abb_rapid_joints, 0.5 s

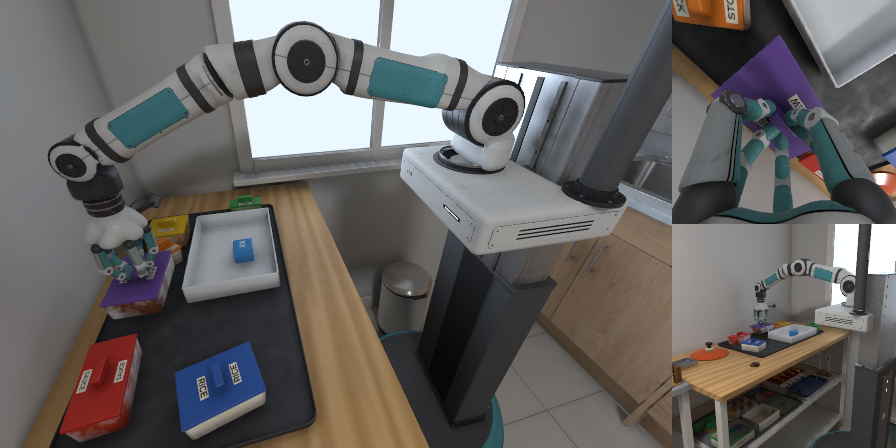R joints 2 69 47 0 64 -94, 787 -24 987, 0 0 -100, -3 100 0, 25, tips 0 -30 145, 12 -3 146, 12 12 145, -11 10 145, -11 -3 146. Torso joints 826. Base. Camera 476 544 1428, -18 -82 -55, -98 21 1
MoveAbsJ [2.1,68.8,47.3,0.3,63.7,-94.1], vmax, fine, tool0;
g_MoveTo 25.2;
Set_thumb [0.0,-29.7,144.8];
Set_index [12.1,-2.7,146.0];
Set_middle [12.2,11.5,144.6];
Set_ring [-11.2,10.3,144.8];
Set_little [-10.9,-3.2,145.8];
Set_torso [825.6];
Set_base [0.0,0.0,0.0];

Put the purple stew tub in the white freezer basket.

MoveAbsJ [4.8,53.1,70.5,0.3,56.3,-96.8], vmax, fine, tool0;
g_MoveTo 10.4;
Set_thumb [0.0,-19.6,140.1];
Set_index [-11.0,-5.9,132.0];
Set_middle [-6.0,7.7,136.6];
Set_ring [6.7,4.3,134.8];
Set_little [10.0,-3.6,132.7];
Set_base [-0.2,0.1,0.0];
